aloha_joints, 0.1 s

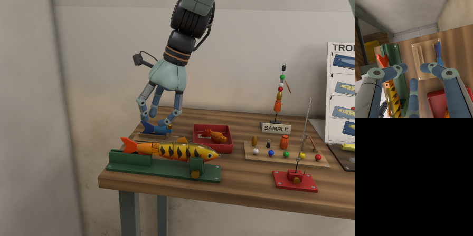R joints 22 37 88 30 45 49, 568 -151 949, 24 24 -94, 0 -97 -24, 31, tips 0 -24 147, 20 11 146, -20 11 147. Torso joints 288. Base. Camera 31 216 1207, 71 -59 -37, -63 -78 2
[0.385, 0.637, 1.534, 0.526, 0.784, 0.856, 0.22, 0.000, -0.024, 0.147, 0.020, 0.011, 0.146, -0.020, 0.011, 0.147, 0.288, 0.000, 0.000, 0.000]

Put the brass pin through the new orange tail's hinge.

[0.374, 0.706, 1.372, 0.304, 0.892, 0.964, 0.22, 0.000, -0.024, 0.147, 0.021, 0.012, 0.147, -0.021, 0.012, 0.147, 0.288, 0.000, 0.000, 0.000]
